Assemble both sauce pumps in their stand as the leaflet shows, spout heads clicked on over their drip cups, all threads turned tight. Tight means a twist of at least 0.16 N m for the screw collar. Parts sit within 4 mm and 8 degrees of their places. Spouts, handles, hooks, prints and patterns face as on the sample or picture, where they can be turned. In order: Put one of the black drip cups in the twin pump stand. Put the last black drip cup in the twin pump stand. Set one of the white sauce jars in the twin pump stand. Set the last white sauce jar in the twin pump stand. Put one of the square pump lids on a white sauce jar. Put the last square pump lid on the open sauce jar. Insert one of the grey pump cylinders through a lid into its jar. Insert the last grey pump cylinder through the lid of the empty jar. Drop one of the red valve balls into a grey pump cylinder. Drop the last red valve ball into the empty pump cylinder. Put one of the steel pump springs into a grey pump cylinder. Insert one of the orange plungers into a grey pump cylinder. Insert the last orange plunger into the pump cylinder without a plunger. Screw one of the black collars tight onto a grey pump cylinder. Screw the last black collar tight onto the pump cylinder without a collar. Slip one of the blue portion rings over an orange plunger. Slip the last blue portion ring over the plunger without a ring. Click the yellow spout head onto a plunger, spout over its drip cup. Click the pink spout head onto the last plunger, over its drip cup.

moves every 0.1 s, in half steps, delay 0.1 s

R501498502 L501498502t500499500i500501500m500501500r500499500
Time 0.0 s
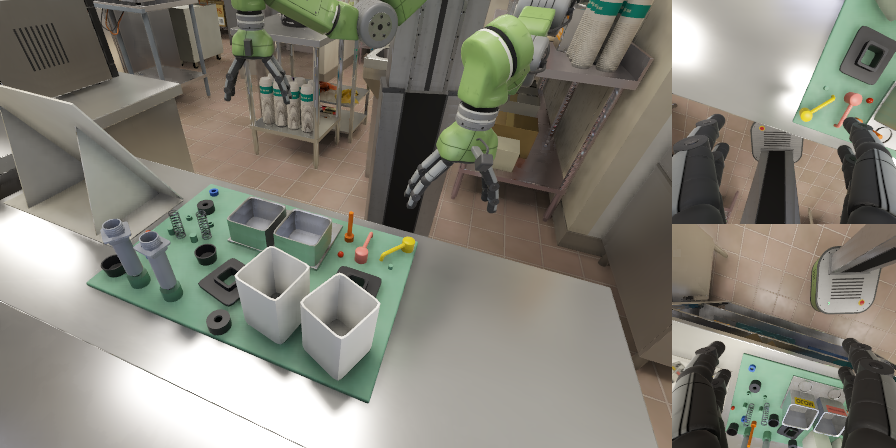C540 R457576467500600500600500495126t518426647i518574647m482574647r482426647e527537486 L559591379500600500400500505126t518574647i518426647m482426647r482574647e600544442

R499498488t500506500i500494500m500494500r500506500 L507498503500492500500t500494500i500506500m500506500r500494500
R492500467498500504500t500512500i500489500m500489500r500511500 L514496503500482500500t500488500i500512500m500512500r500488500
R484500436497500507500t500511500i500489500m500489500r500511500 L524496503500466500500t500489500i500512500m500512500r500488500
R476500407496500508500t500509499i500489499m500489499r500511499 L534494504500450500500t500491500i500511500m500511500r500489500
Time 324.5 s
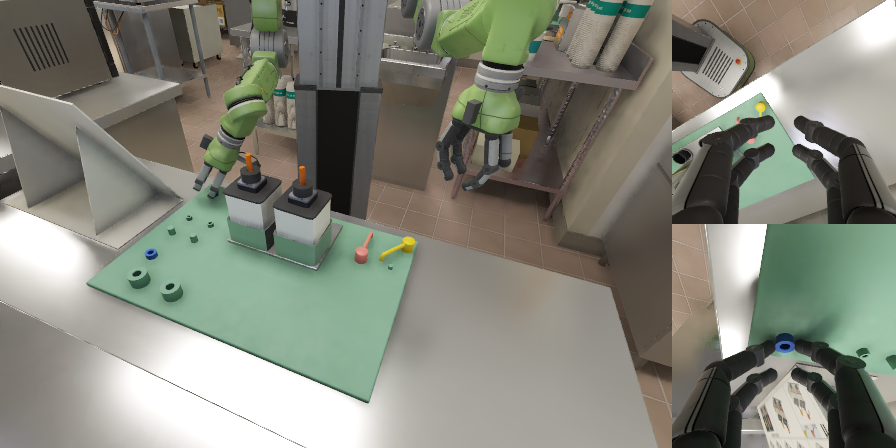C540 R425623432450587502496500400017t518485646i518518646m482513645r482487645e460558507 L560575375500600500560500420021t518518647i518482646m482482647r482518647e558531449

R504462495t500504499i500494499m500498500r500502500
R514442484500494500500t500502499i500497499m500505501r500496501
R525426473500490500500
R535420462500484500500i500496499m500503501r500497501
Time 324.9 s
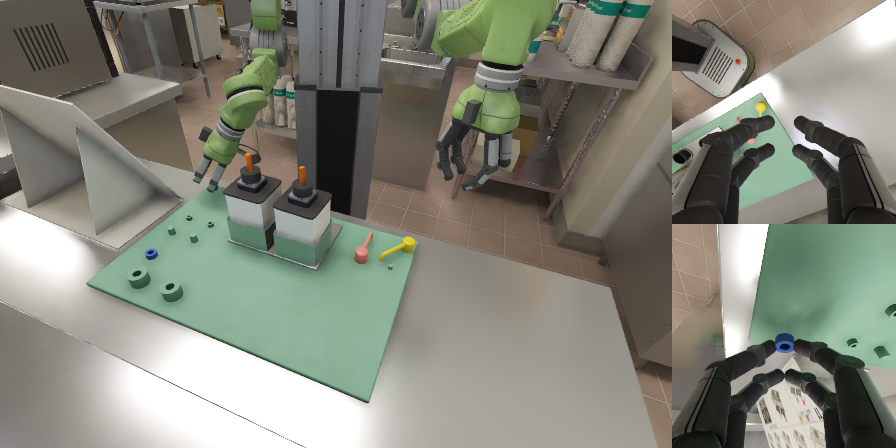C540 R427614430450587500499500400017t518485646i518518646m482510644r482491644e459557506 L560574375500600500560500420021t518518647i518482646m482482647r482518647e558531449

R540422454500482500500
R545422451500482500500t500505499i500493498m500498500r500502500
R545422451500482500500t500506498i500491497m500495498r500505498
R545422451500480500500i500490497m500495498
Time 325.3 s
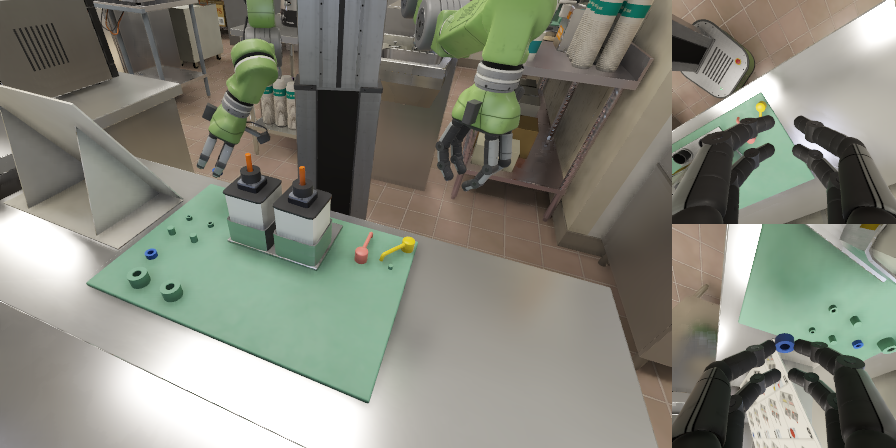C540 R436597420450587493513500401017t518485646i518518646m482511645r482490645e457556498 L560575374500600500560500420021t518518647i518482646m482482647r482518647e558531449

R545422451500480500500t500506498
R546420453500482500500t500504499i500494498m500502501r500498501
R546422453500482500500i500495499m500503502r500497502
R547426450500480500500t500503499i500496499m500504502r500496502
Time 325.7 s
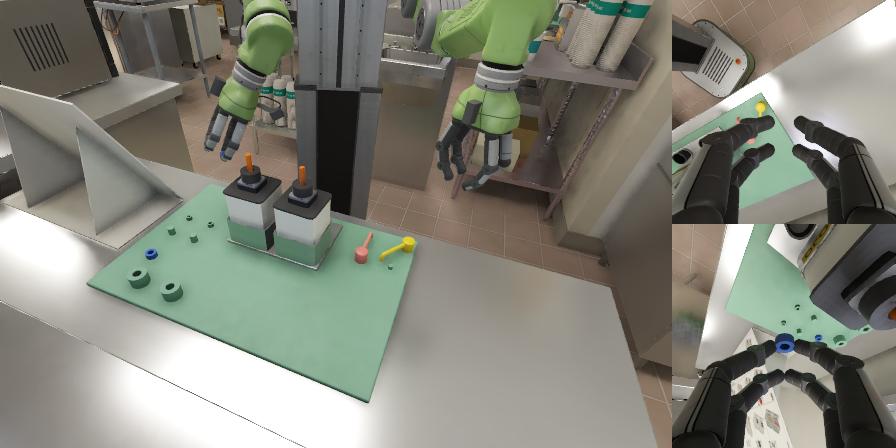C540 R444583410451586487525500403017t518485646i518518646m482508643r482492643e457553489 L560574375500600500560500420021t518518647i518482646m482482647r482518647e558531449

R547432447499478498500t500502499i500497499m500503501
R549450446499478498500m500503501r500497501
R547470447498480501500
R534496463498486501500t500502500i500498500m500502501r500498501
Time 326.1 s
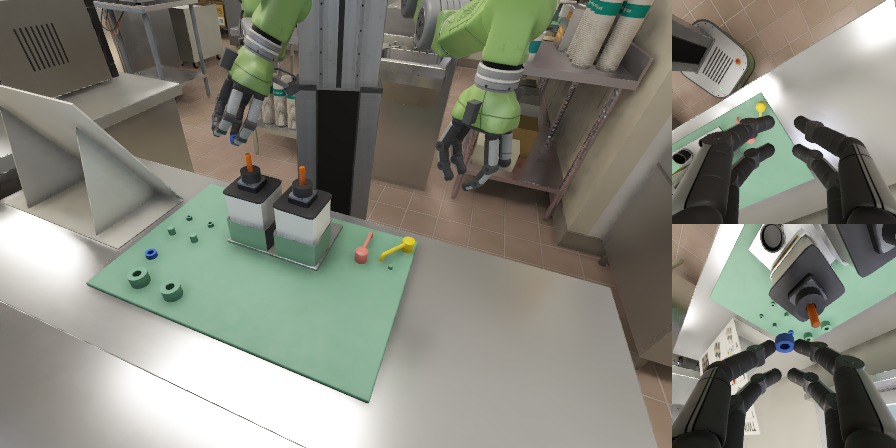C540 R456568397454587479541500409018t518484646i518518647m482512645r482488646e462547475 L560574375500600500560500420021t518518647i518482646m482482647r482518647e558531449

R521512480499492498500e508506486
R509512495499496498500r500498500e503504498
Rm500501500
Rt500501499
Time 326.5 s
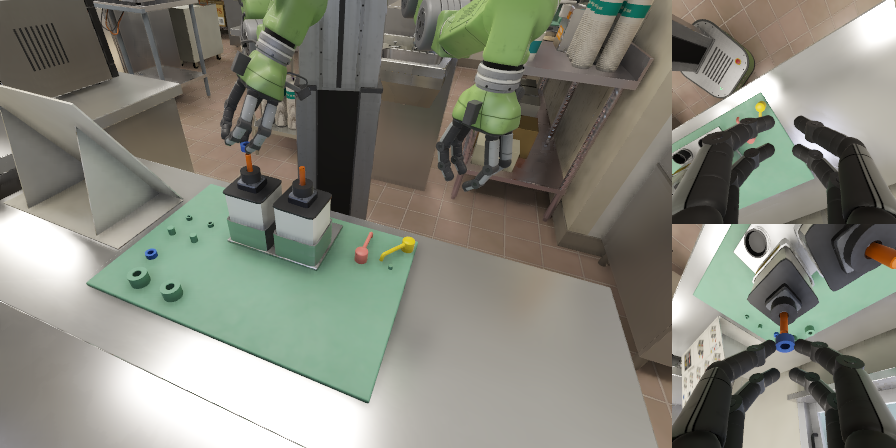C540 R460570392456586477546500411018t518485647i518519647m482513646r482487646e463547473 L560575374500600500560500420021t518518647i518482646m482482647r482518647e558531450

hold
R498500501
R498504501t500501500
R499508503500498500500t500503500i500496499m500499500r500502500
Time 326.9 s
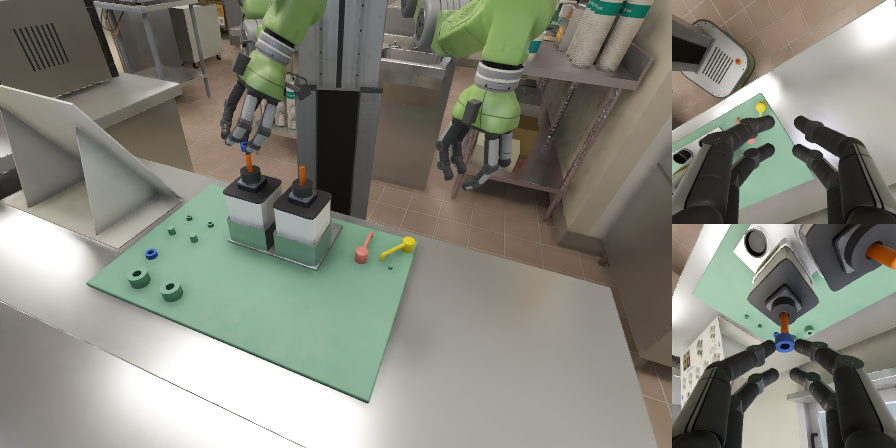C540 R460570393456586476546499411018t518484646i518519647m482514646r482486646e463548473 L560574375500600500560500420021t518518647i518482646m482482647r482518647e558531449

R500510504t500503499i500495498m500498499r500503499
R500510504
R499512503i500496499m500499500r500501500
R499516503i500497499r500499500
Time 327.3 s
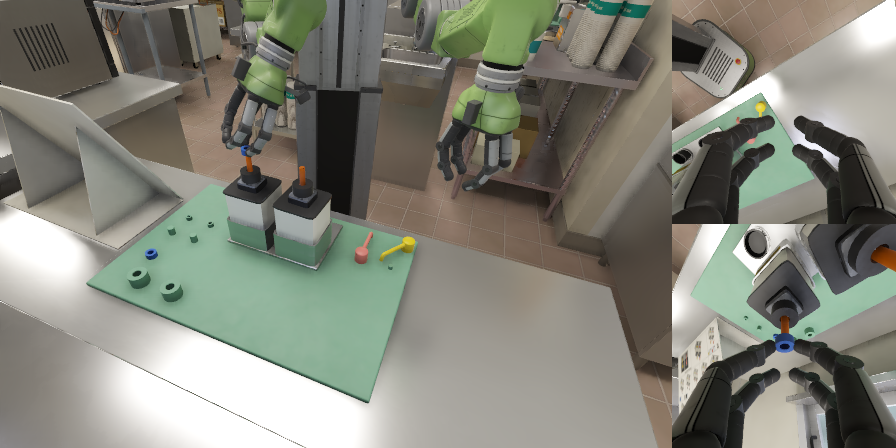C540 R460572393456586476547499412018t518484647i518518647m482512645r482488645e462549474 L560574375500600500560500420021t518518647i518482646m482482647r482518647e558531450

R499524503t500502500m500501501r500499501
R501530502i500497499r500499501
R501528502m500501500r500499501
R499520503i500498499
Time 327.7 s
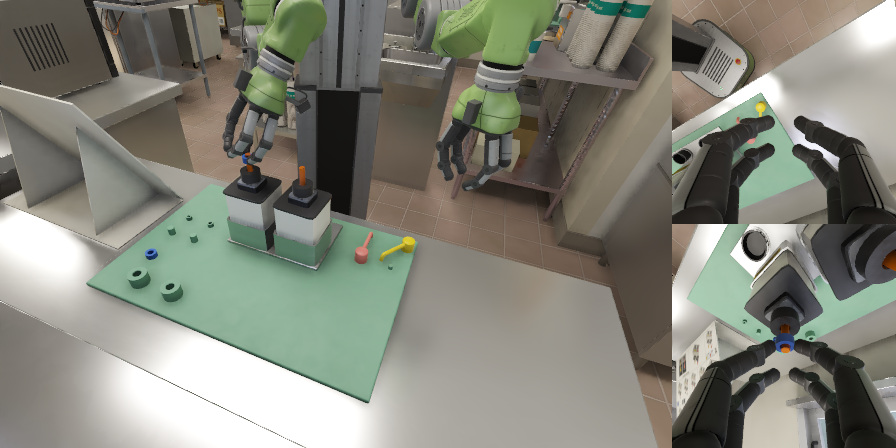C540 R460578393456586476547499412018t518484647i518518647m482513646r482487646e462552475 L560575374500600500560500420021t518518647i518482646m482482647r482518647e558531449

R499512503
R499508503
Rt500501499r500499500
hold
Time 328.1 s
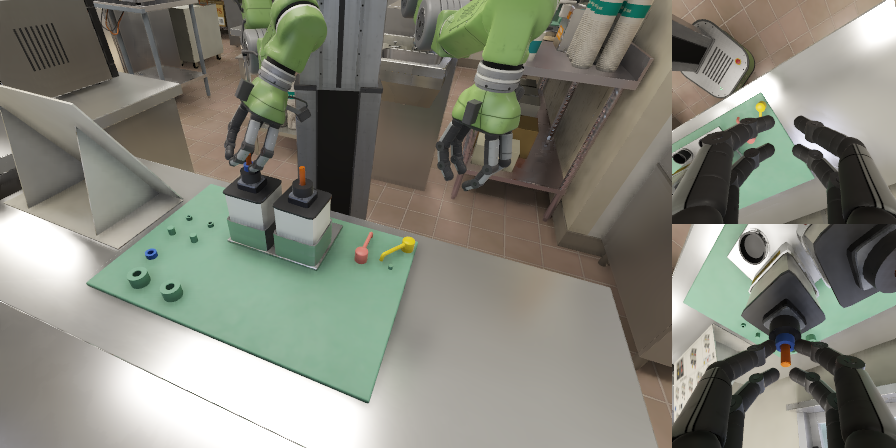C540 R460580393456586476547499412018t518485647i518519647m482514646r482487646e462553476 L560574375500600500560500420021t518518647i518482646m482482647r482518647e558531450

Rm500501500
hold
Ri500498500
Rt500501500i500499500m500499500
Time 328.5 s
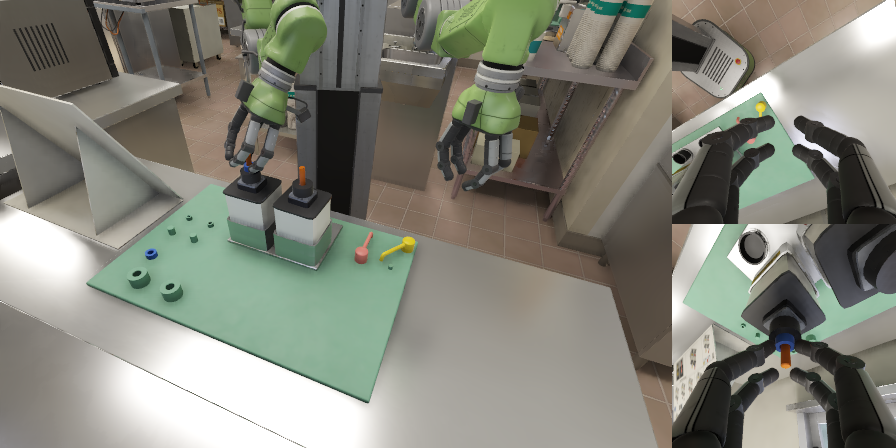C540 R460580393456586476547499412019t518484647i518519647m482514646r482486646e462553476 L560575374500600500560500420021t518518647i518482646m482482647r482518647e558531449

Rt500499500i500501500m500499500
Rt500498500i500501500m500501500r500499500
R499498503t500497500i500502500m500503500r500497500
Rt500497500i500503500m500504500r500496500
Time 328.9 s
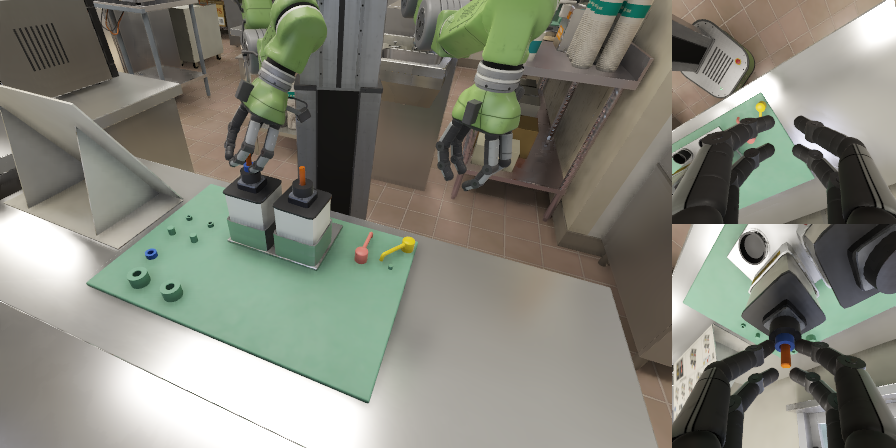C540 R460580393456586476547499412022t518482647i518520647m482515646r482485646e462553476 L560575375500600500560500420021t518518647i518482646m482482647r482518647e558531450

Rt500493500i500507500m500509500r500491500
Ri500505500r500492500
Ri500502500m500507501
R498496501
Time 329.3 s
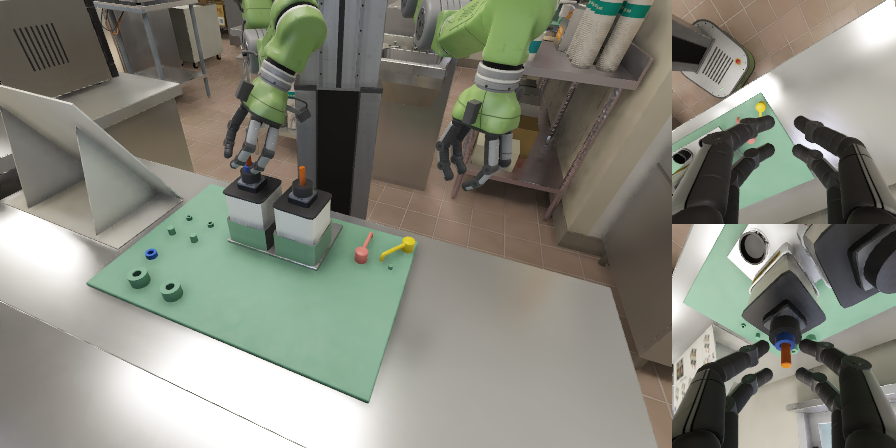C540 R460580393456586476547499412034t518476647i518525647m482523646r482477646e462553476 L560575375500600500560500420021t518518647i518482646m482482647r482518647e558531449

R494482499499498498500r500498500
R485472495501492497500m500501500
R459492487506478491500
R434522477510462486500
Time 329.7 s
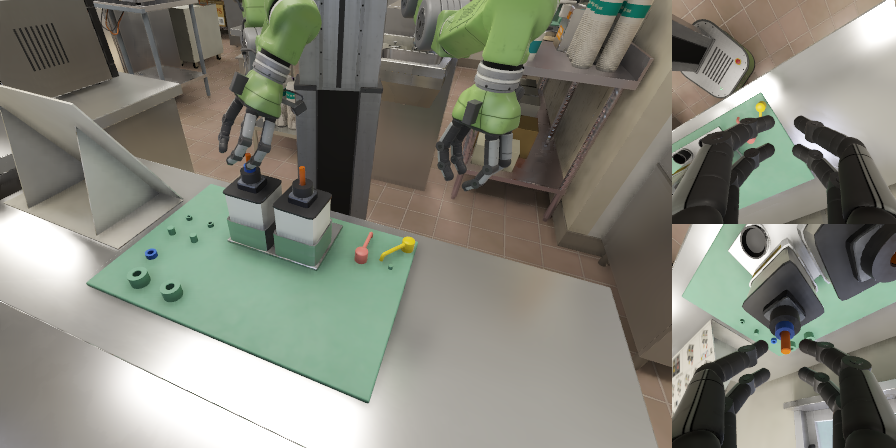C540 R456578391460588474553499415033t518475647i518525647m482525647r482475647e461552476 L560575375500600500560500420021t518518647i518482646m482482647r482518647e558531449

R420546469512454485500
R416556467512454485500
R418560466513454487500
R419562468514452489500
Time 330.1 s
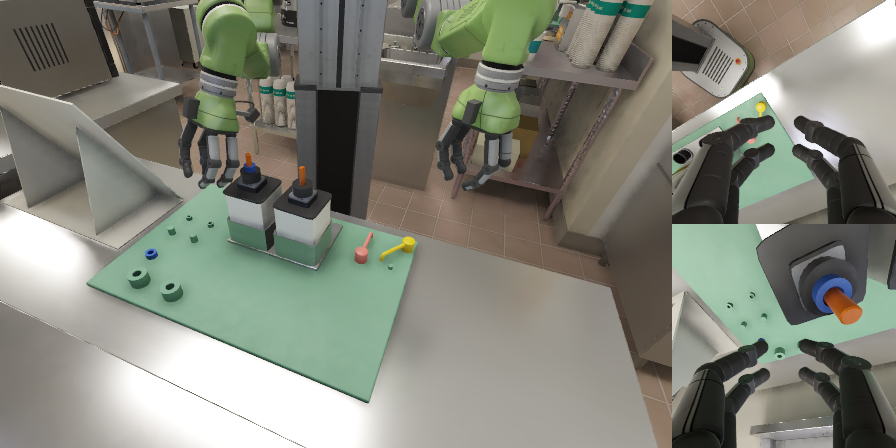C540 R442587385477594473575500434033t518475647i518525647m482525647r482475647e459555475 L560574375500600500560500420021t518518647i518482646m482482647r482518647e558531449

R421564467515452491500
R421564467516454492500
R421562467517454494500
R422562468517454494500
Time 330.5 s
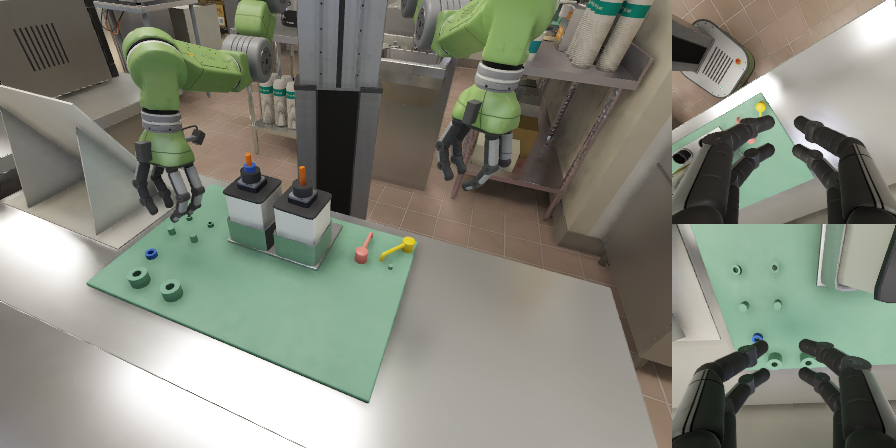C540 R423603377494598481595500468033t518475647i518525647m482525647r482475647e451554461 L560574374500600500560500420021t518518647i518482646m482482647r482518647e558531450

R431562472516458495500
R444558478513466499500
R463546485508478502500
R481532493504488502500
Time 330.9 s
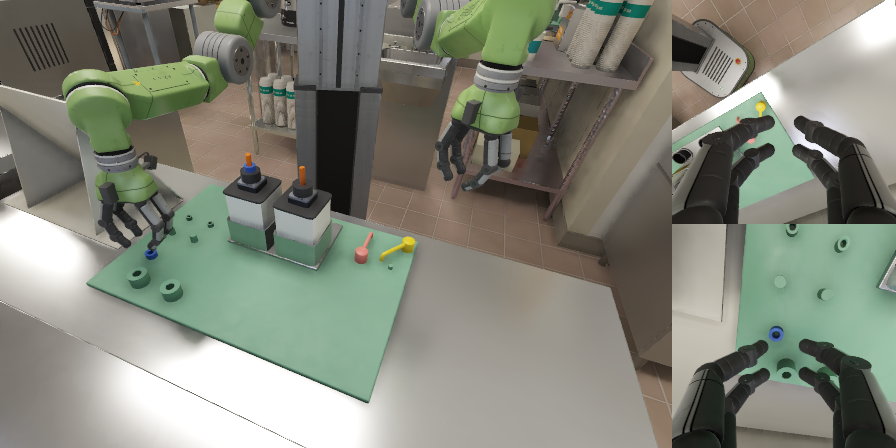C540 R411615371500600491600499492033t518475647i518525647m482525647r482475647e443550448 L560575374500600500560500420021t518518647i518482646m482482647r482518647e558531450

R494516499501494502500
hold
hold
hold
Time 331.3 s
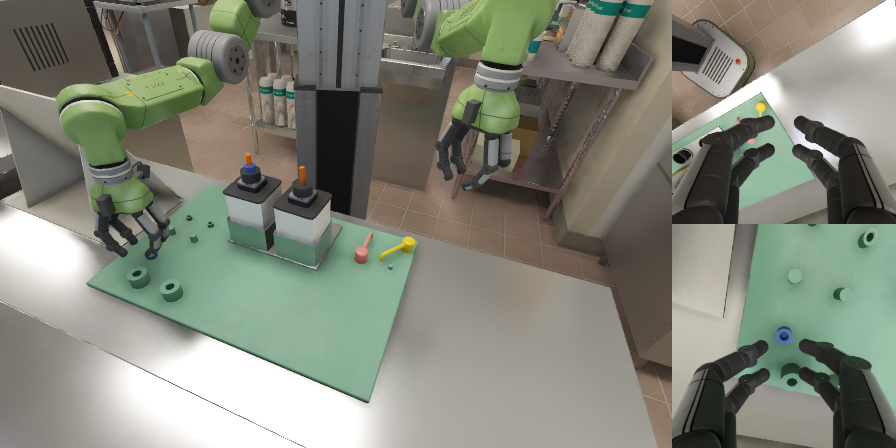C540 R410617371500600491600500494033t518475647i518525647m482525647r482475647e442550447 L560574375500600500560500420021t518518647i518482646m482482647r482518647e558531450

hold
hold
hold
R503498501
hold
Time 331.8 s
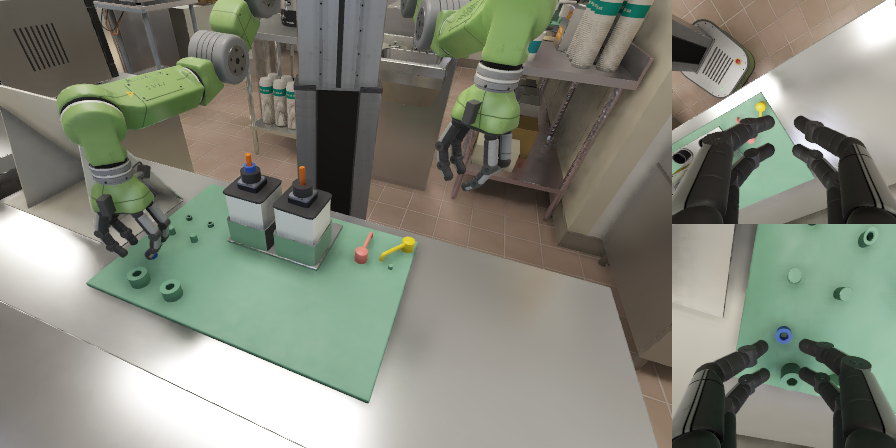C540 R410617371499600491600500494033t518475647i518525647m482525647r482475647e442550447 L560574374500600500560500420021t518518647i518482646m482482647r482518647e558531450

hold
hold
R499514503
R499530503
R500532504
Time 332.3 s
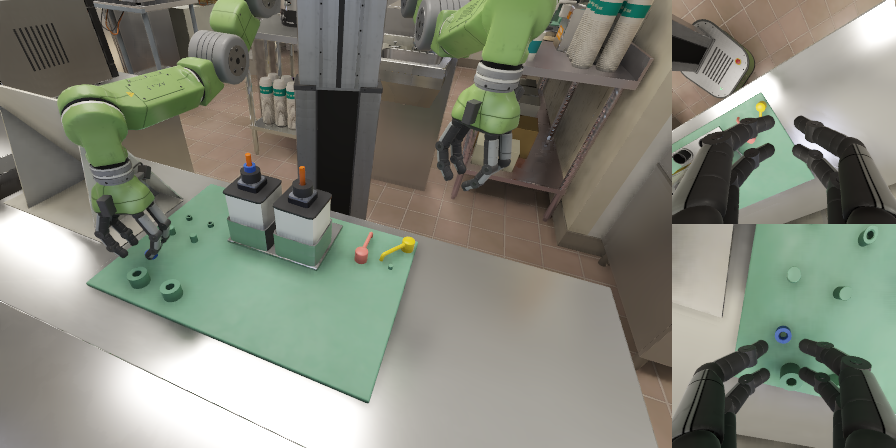C540 R410620371500600491600500495033t518475647i518525647m482525647r482475647e442550447 L560574375500600500560500420021t518518647i518482646m482482647r482518647e558531450

R502524503
R501516502500500500500
R501510502
hold
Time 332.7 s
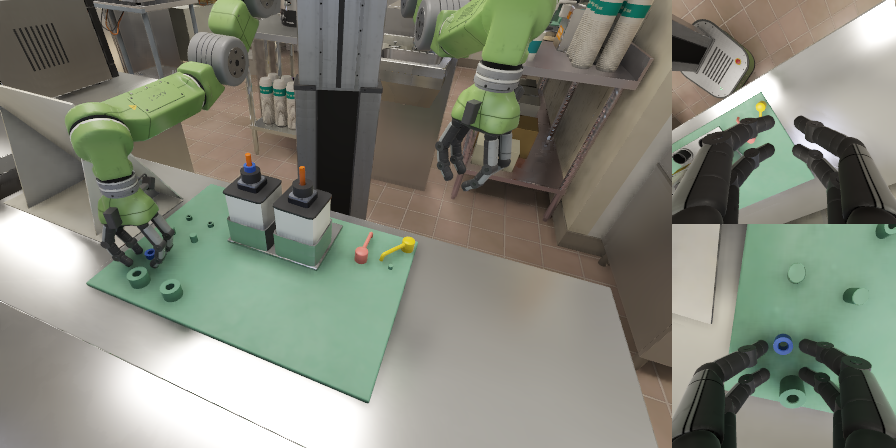C540 R410625371500600491600500495033t518475647i518525647m482525647r482475647e442550446 L560574374500600500560500420021t518518647i518482646m482482647r482518647e558531450

hold
Ri500501500
hold
Rt500503500i500497500m500497500r500503500
Rt500505500i500495500m500495500r500505500
Rt500505500m500495500
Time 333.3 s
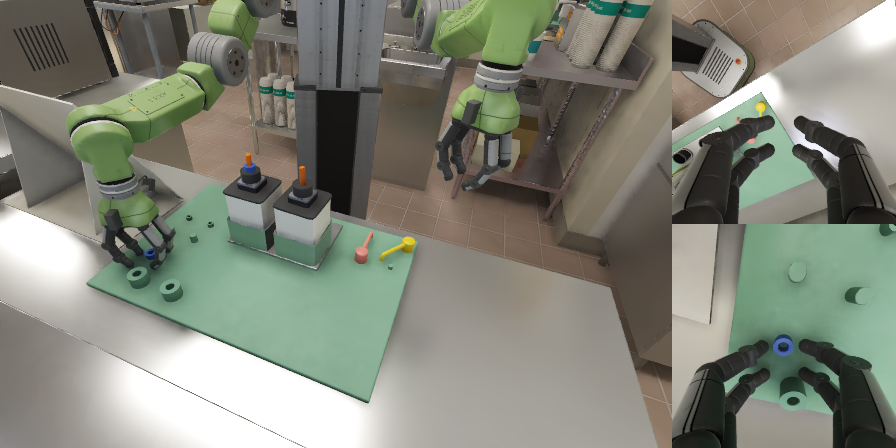C540 R410625371500600491600500494030t518478647i518524647m482523647r482477647e442551446 L560574374500600500560500420021t518518647i518482646m482482647r482518647e558531450

Rt500505500i500494500m500495500r500505500
Rt500505500i500494500m500495500r500505500
Rt500501500i500498500m500499500r500502500
Rt500504499i500493498m500494498r500505499
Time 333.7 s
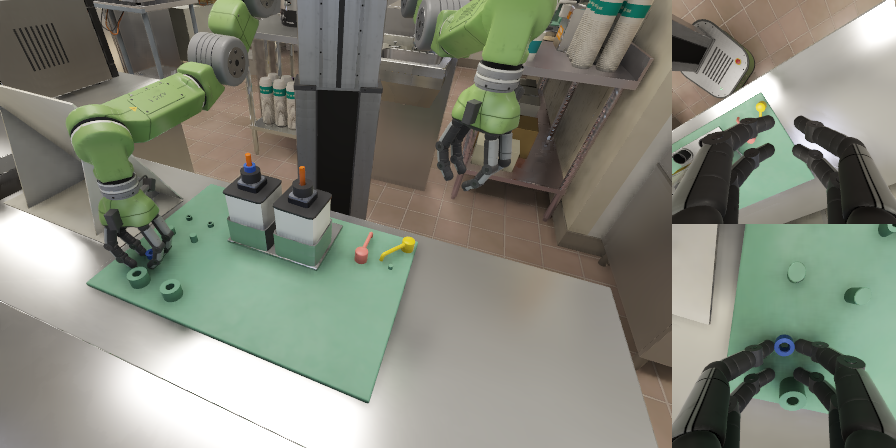C540 R410625371500600491600500494021t518483647i518520647m482518647r482482647e442551446 L560574375500600500560500420021t518518647i518482646m482482647r482518647e558531450

Rt500507497i500488495m500490496r500509496
Rt500510496i500485494m500487495r500512495
Ri500487495
Rt500508497i500489497m500496499r500504499
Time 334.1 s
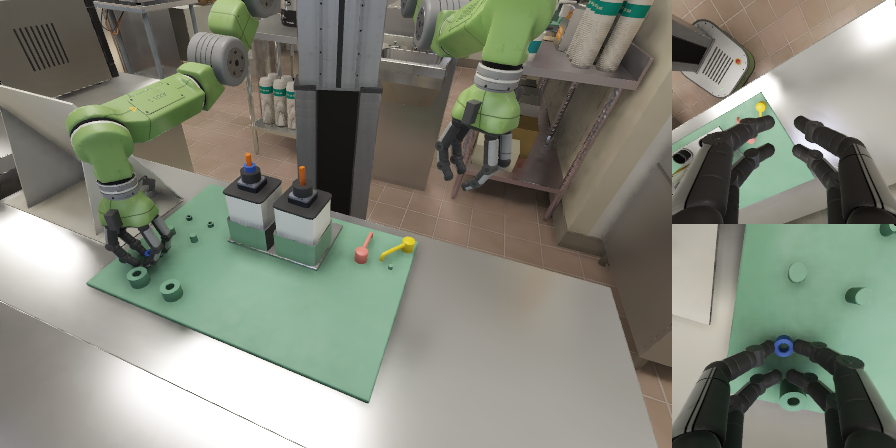C540 R410625371500600491600500494017t518484646i518517646m482507642r482492642e442551446 L560574374500600500560500420021t518518647i518482646m482482647r482518647e558531450

Rt500505499i500494499m500503502r500497502
Rt500504499i500495499m500505503r500495503
Rm500504502r500496502
Rt500504499m500503501r500497501
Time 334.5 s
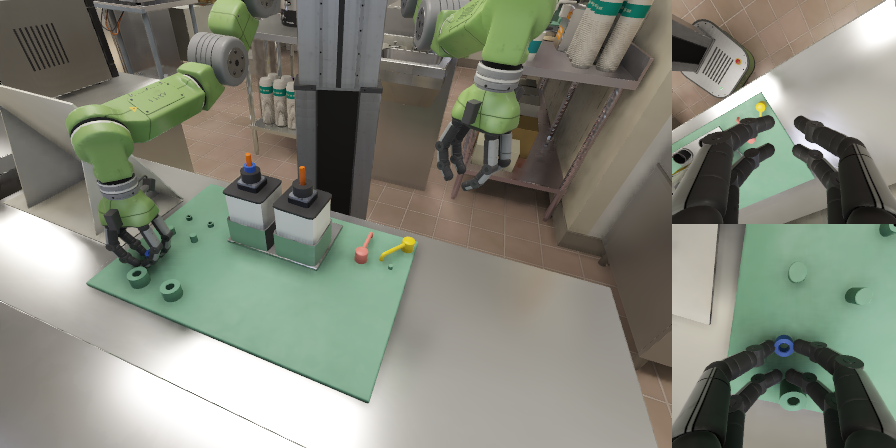C540 R410625371500600491600500494018t518483647i518518647m482510645r482489645e442551446 L560574375500600500560500420021t518518647i518482646m482482647r482518647e558531450

R501494502m500502500
R504480502
R513462502t500503499i500496499m500502501r500498501
R534442505m500501500r500499500
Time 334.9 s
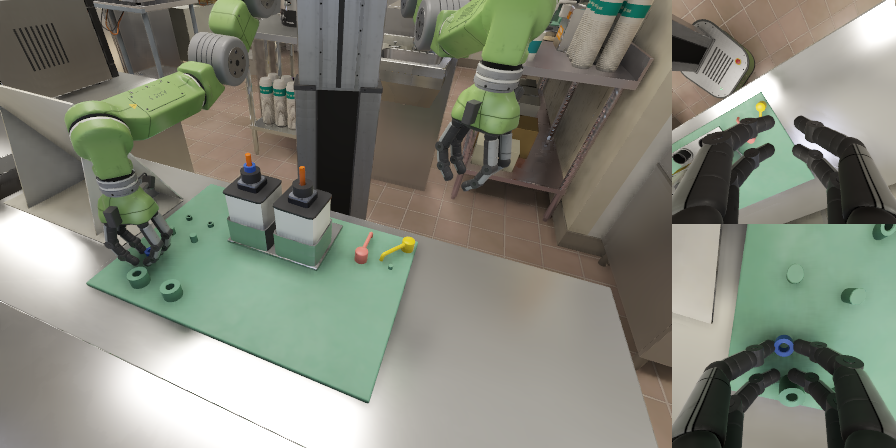C540 R411621371500600491600500494018t518483647i518518647m482512645r482487645e443550447 L560574374500600500560500420021t518518647i518482646m482482647r482518647e558531450

R557430509500498500500t500504498i500495498
R577428511500496500500
R591430510
R593432511502498499500t500506498i500492498m500496499r500504499
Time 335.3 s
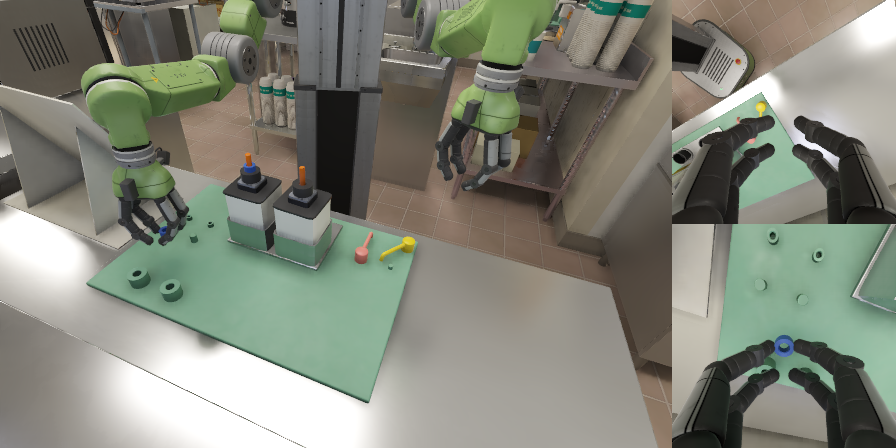C540 R426607373499600491600500496018t518484646i518518646m482513645r482487645e449551452 L560574375500600500560500420021t518518647i518482646m482482647r482518647e558531450

R592434509502496499500t500508497i500488496m500493497r500507497
R592434509t500510497i500486496m500492497r500508497
R593434511502496499500
R593434511t500509497i500487496
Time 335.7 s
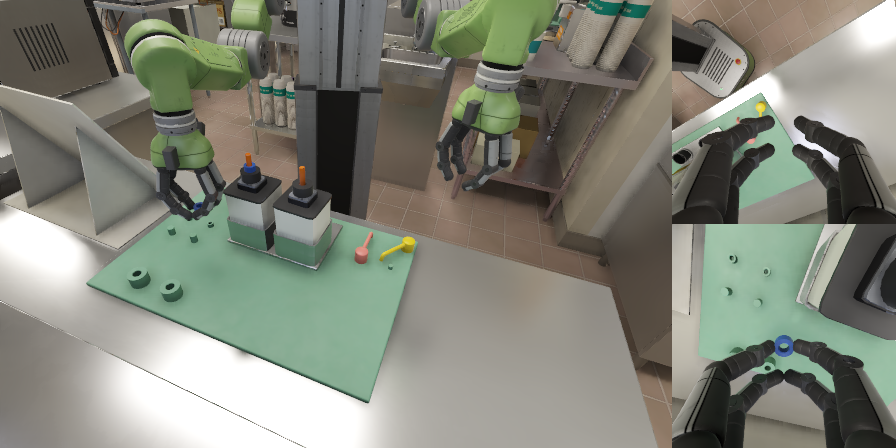C540 R443594374499600491600501498017t518484646i518517647m482507643r482492643e454550455 L560575374500600500560500420021t518518647i518482646m482482647r482518647e558531450

R596432511502498499500t500507498i500490497m500500501r500500501
R596434511502496499500t500505498i500492497m500503501r500497501
R596436511t500504499i500494498m500504502r500496502
R596438511502496499500t500503499i500495499m500505502r500495502
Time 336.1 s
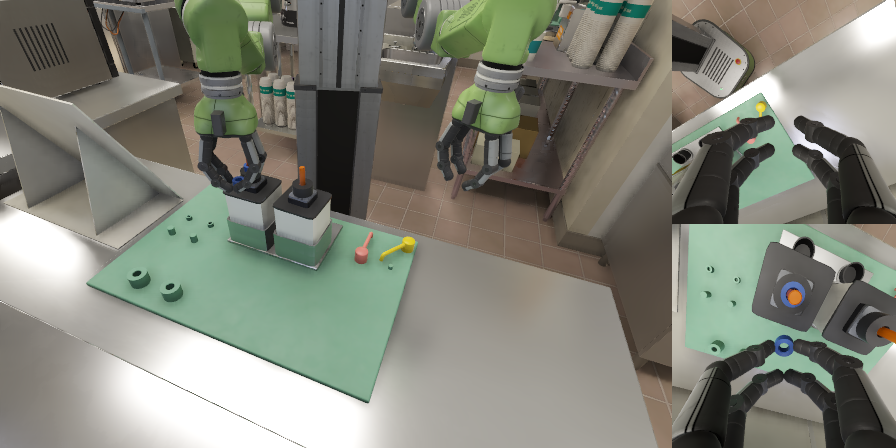C540 R466579377499600491600501501018t518484647i518518647m482508644r482491644e461544454 L560574375500600500560500420021t518518647i518482646m482482647r482518647e558531450

R593440511i500496499m500505502r500495502
R591456510t500503499i500497499r500496501
R583474510501498497500t500502499m500503501
R559498508i500497499r500498500
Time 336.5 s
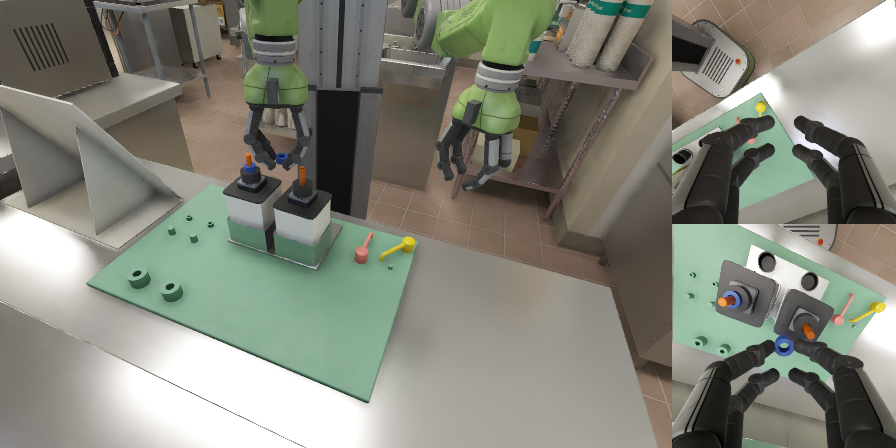C540 R485570378500600492600500502019t518484647i518518647m482513646r482486646e467539452 L560575375500600500560500420021t518518647i518482646m482482647r482518647e558531450

R532514506
R512514504500498500500t500503499i500495499m500499500r500501500
R501504502500498500500t500505498i500494498m500497499r500503499
hold
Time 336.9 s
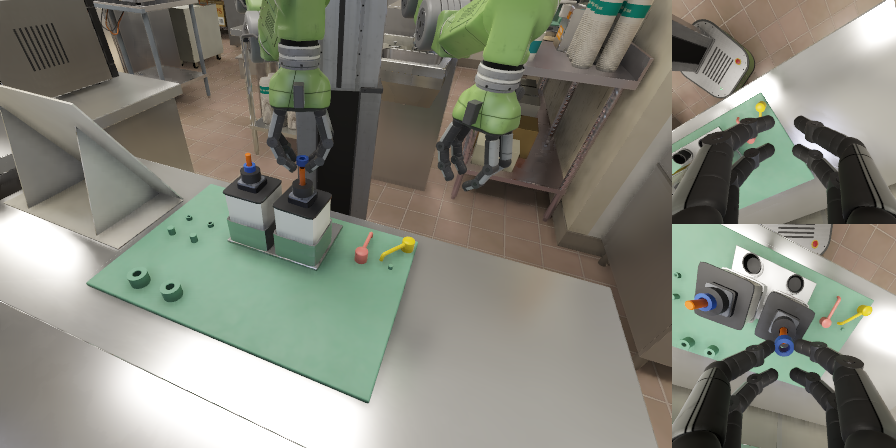C540 R490572379500600492600500503019t518484647i518518647m482513646r482486645e469540452 L560575374500600500560500420021t518518647i518482646m482482647r482518647e558531450

Ri500494498
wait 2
R499498503
R498498504
hold
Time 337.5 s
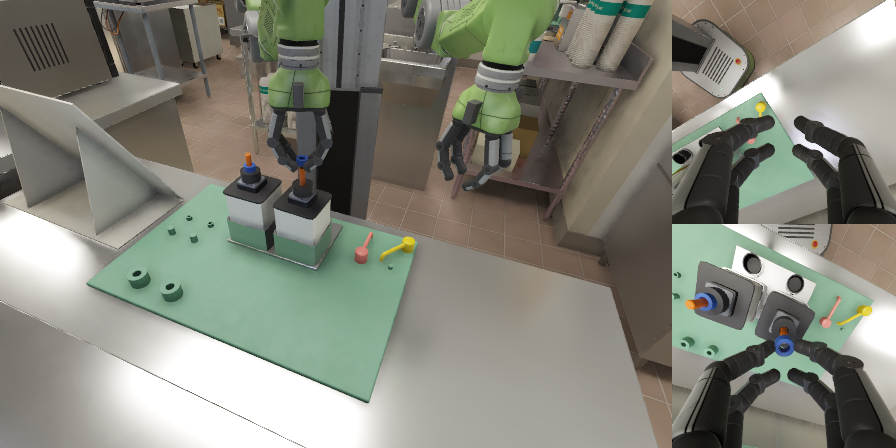C540 R489572379500600492600500503018t518484646i518518647m482511645r482488645e469540452 L560575374500600500560500420021t518518647i518482646m482482647r482518647e558531450

hold
hold
R499504503499500498500
R499508503
R499510503
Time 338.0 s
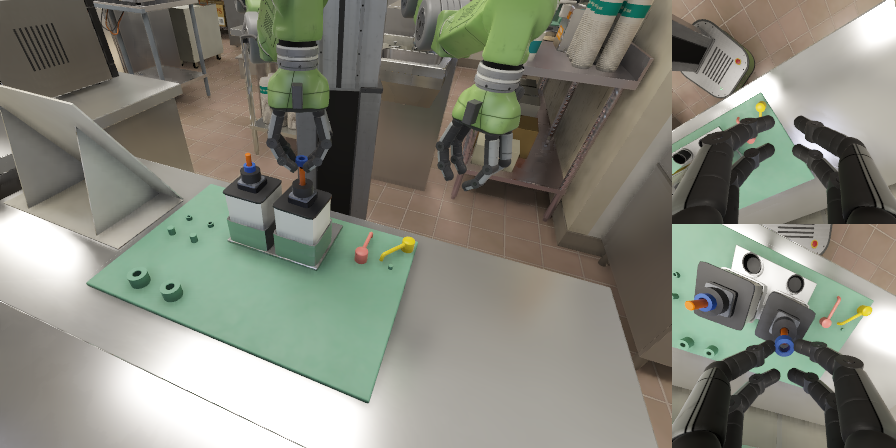C540 R489573379501600492600499503018t518484646i518518647m482511645r482488645e468541452 L560575375500600500560500420021t518518647i518482646m482482647r482518647e558531450

R498510501e501502502
R498512501e499502503
R499516503e498506504
R499524503e497512507
